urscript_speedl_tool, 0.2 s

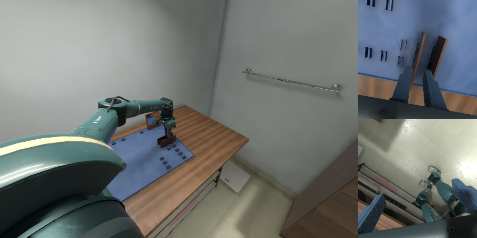R 432 203 -7, 0 100 -1, 0 -1 -100, 110. L -68 528 616, 0 100 0, -59 0 80, 20. Base. Head 40 34. Camera 623, 0 56 83, 100 0 0

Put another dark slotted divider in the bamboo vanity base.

speedl(in_tool([0.000, 0.000, 0.000, 0.00, 0.00, 0.00]), a=5) # right
rq_move(0) # right
speedl(in_tool([-0.018, -0.005, 0.035, 0.00, 0.00, 0.00]), a=5) # left
rq_move(209) # left
set_base([0.000, 0.000, 0.00])
set_head([0.00, 0.00])
